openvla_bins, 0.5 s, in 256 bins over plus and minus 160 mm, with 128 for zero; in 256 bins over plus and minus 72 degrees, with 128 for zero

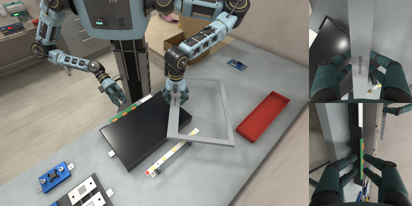R -165 -6 789, 61 78 -17, 22 -37 -90, 11, tips 19 -14 130, 19 13 129, -19 13 129, -19 -13 130. L 96 -16 736, 8 65 76, 99 6 -16, 37, tips 19 26 131, 19 -26 131, -19 -27 131, -19 26 131. Base. Camera 645, -3 -64 -76

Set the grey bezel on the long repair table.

167 110 147 123 132 125 36 128 121 131 128 138 133 128 138 133 128 117 133 177 109 144 127 105 101 49 128 128 128 128 128 128 128 128 128 128 128 128 128 128 128
